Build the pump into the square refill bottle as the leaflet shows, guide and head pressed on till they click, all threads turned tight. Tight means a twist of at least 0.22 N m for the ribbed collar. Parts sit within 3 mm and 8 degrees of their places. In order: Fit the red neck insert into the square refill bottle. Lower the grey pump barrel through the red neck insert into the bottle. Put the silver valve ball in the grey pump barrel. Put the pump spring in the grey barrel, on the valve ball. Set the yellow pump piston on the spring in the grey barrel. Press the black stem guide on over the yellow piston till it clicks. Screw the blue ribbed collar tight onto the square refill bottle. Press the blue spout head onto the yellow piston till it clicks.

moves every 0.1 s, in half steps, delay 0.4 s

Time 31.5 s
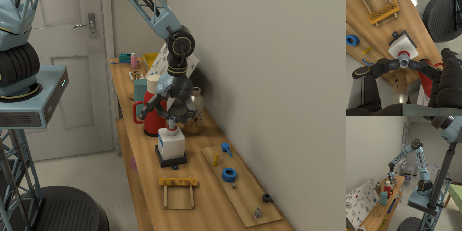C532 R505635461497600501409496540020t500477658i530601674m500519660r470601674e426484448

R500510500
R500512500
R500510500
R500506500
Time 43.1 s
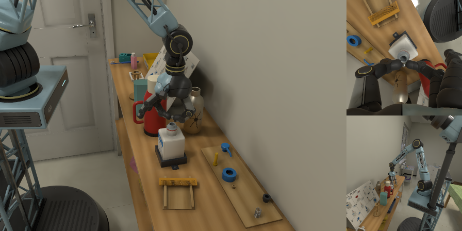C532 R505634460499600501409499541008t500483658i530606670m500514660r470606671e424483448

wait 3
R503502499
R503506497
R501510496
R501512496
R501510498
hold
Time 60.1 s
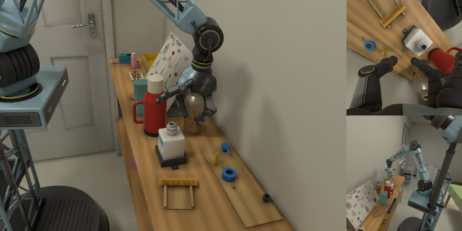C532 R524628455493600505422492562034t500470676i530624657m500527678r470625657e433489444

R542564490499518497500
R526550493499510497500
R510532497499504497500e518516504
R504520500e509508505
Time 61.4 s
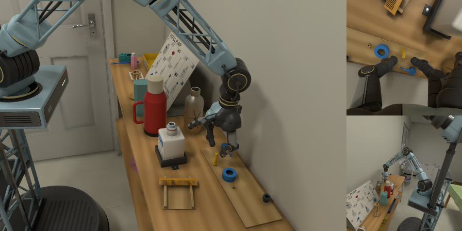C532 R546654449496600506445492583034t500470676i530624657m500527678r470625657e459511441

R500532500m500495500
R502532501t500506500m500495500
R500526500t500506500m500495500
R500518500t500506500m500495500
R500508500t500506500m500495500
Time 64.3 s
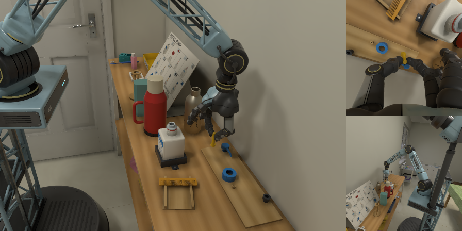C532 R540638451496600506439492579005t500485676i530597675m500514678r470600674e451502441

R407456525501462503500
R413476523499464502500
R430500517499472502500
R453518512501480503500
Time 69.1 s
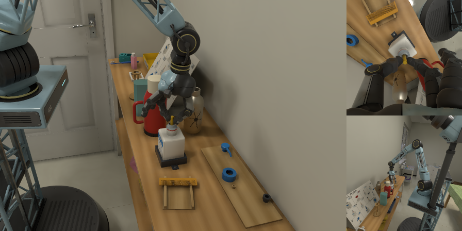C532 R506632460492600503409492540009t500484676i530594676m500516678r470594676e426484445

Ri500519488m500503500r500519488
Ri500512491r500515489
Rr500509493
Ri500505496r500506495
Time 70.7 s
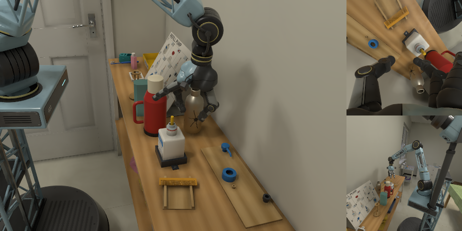C532 R521619450495599509416491553048t500464676i530624657m500535678r470624657e427486440

R589552439505528491500
R587554438505528491500
R584558440505526491500
R583564443505526491500
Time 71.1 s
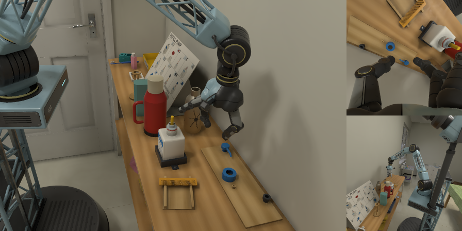C532 R542626435500599516430488570048t500463676i530624657m500535678r470624657e440498431

R580570444505526491500
R577574448503524491500
R571576452503522492500
R562574459503520492500
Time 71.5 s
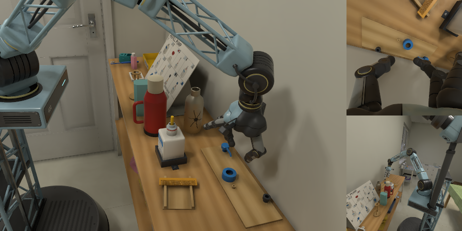C532 R559637423507598520443487581048t500463676i530624657m500535678r470624657e452512423

R548566469500516494500
R531554480500510494500
R516536491
R506524496
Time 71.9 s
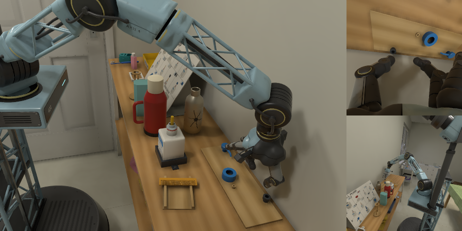C532 R574652412514597521457487589048t500463676i530624657m500535678r470624657e462529417

R503512499
R500506500
hold
R500500500
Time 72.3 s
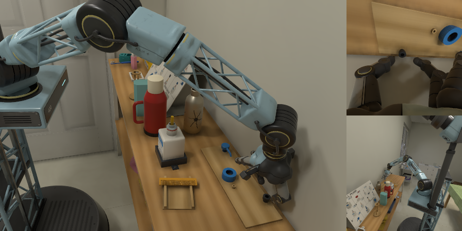C532 R580661409518596521462487592048t500463676i530624657m500535678r470624657e467539414

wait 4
R502508501t500504500m500496500
R504518501500498500500t500505500m500494500
R504526501499496502500t500505500
R502526501t500505500m500494500
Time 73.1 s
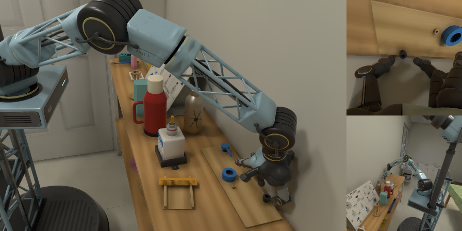C532 R580663408518596521462487592048t500463676i530624657m500535678r470624657e468540414

R499520502t500505500m500494500
R499516502t500505500m500494500
Rt500505500m500494500
Rt500505500m500494500
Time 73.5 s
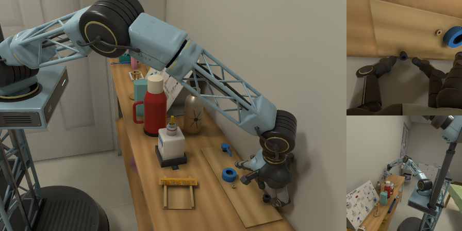C532 R581666409518596521461487591040t500467676i530624657m500530678r470624657e469543414

R499504502t500505500m500494500
Rt500505500m500494500
Rt500505500m500498500
Rt500502499i500499501m500495498r500499501
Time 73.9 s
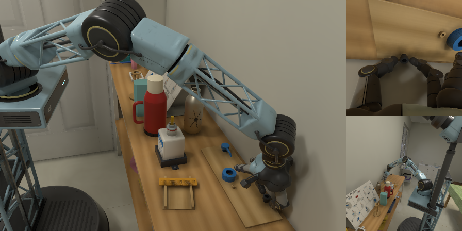C532 R581668409517596521461488591030t500471676i530624657m500524678r470624657e470545414

Rt500504498i500493506m500491496r500493506
Rt500505498m500489496
Rt500506498i500492506r500492506
Ri500492506r500492506
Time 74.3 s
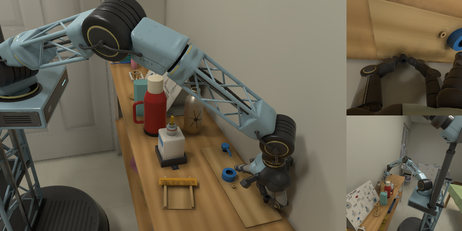C532 R581668409517596520460488591021t500475676i530624657m500519679r470624657e470545414

Ri500492506r500492506
R499498502t500511497i500492505m500484494r500492505
R499490502t500517494i500492505m500475489r500492505
R497470503t500519493i500492505m500472487r500492505
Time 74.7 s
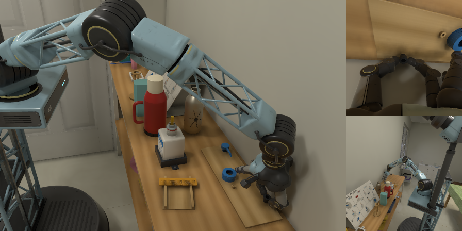C532 R581668409517596520460488591019t500475676i530618663m500518678r470618663e470545414

R490448505500498500500t500519493i500492505r500492505
R475428514500492500500i500492505r500492505
R457418529500486500500i500494503r500494503
R440414540502482501500e450410514
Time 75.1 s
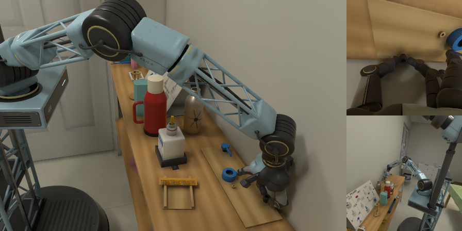C532 R581668409517596521460487591018t500476675i530608669m500517678r470608669e470544414

R432416545502482501500e445410516
R429422546501480503500i500498501r500497501
R426428549501478503500
R423432552501476503500i500497501
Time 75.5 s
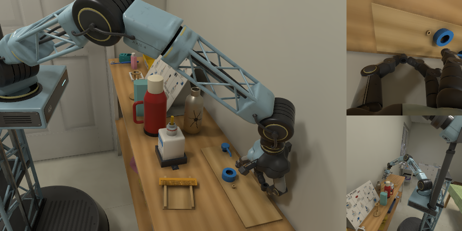C532 R577656412517596521456488589017t500477675i530599675m500517678r470599675e464534415

R419436553500476500500
R417440557502476501500
R415442556501474503500
R415446556501474503500
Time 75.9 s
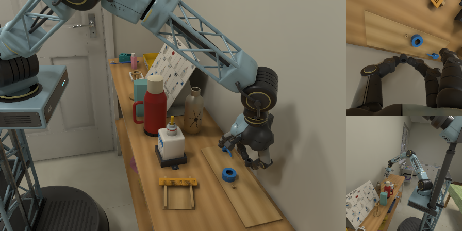C532 R563640421514596524444488582017t500477675i530597676m500517678r470596676e453516418

R415448558501474503500
R412452559501474503500
R412458559501474503500
R409470560501472503500
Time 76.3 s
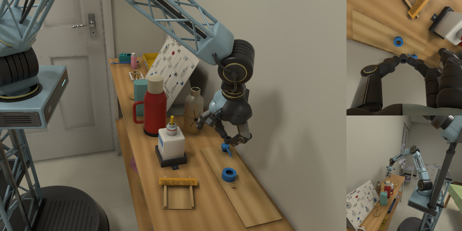C532 R546627432510596525432488572017t500477675i530594676m500517678r470595676e439502422

R408482564501472503500
R411498561501472503500
R420512556501476503500
R438522541501482503500
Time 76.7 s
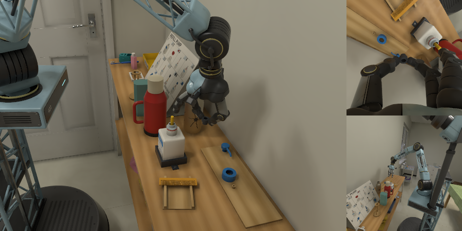C532 R529618443505596526420488559017t500477675i530594676m500517678r470595676e426490427

R458526527502488501500
R477526515502492501500e501504485
R491520507e505510476
R497512501e505510481
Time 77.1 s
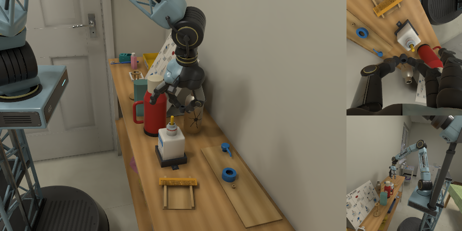C532 R511616455500596527411488543017t500477675i530594676m500517678r470595676e416483433

Re503504491
hold
R500500500
hold
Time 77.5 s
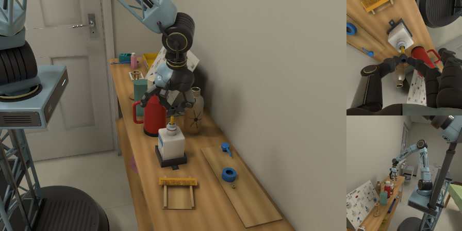C532 R505621459498596527408488538017t500477675i530594676m500517678r470595676e415483432

hold
hold
hold
R500502500498500499500t500528487i500502499m500460478r500501499
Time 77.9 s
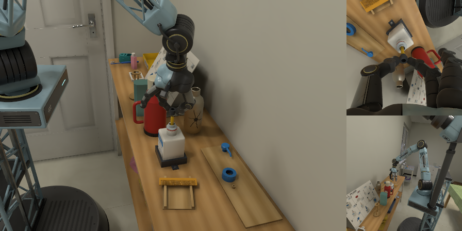C532 R505622459498596528408487538017t500477675i530594676m500517678r470595676e415484431

R499506502497500497500t500534482i500501499m500452469r500501500
R499510504498502495500t500534482i500501500m500451468r500501500
R498510506498502495500t500534482r500499500
R499510504t500533483i500499501
R501510503499500497500
R500512500
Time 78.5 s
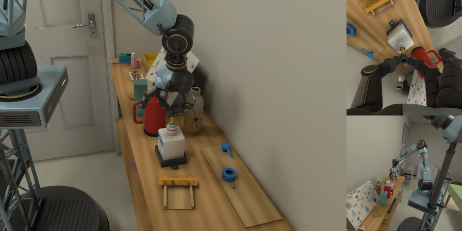C532 R505622459499596527408488538016t500478675i530595676m500517678r470596676e415483431

R500512500e503508486
R499514502e503512480
R500514500e504512478
R500512500e504508482
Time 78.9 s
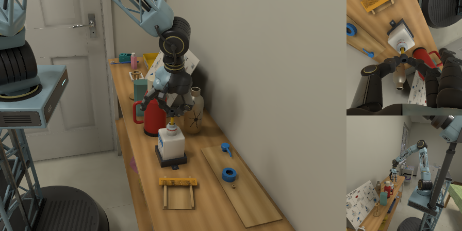C532 R505624460501597526408491539015t500479674i530595676m500517677r470594676e415483432

R499510502
R499512502
R500512500
R500512500
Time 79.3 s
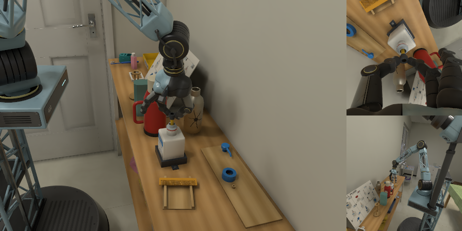C532 R505627460502597526408492539015t500479674i530595676m500517677r470595676e416485428

R498512499
R498512499
R500510500
R500510500
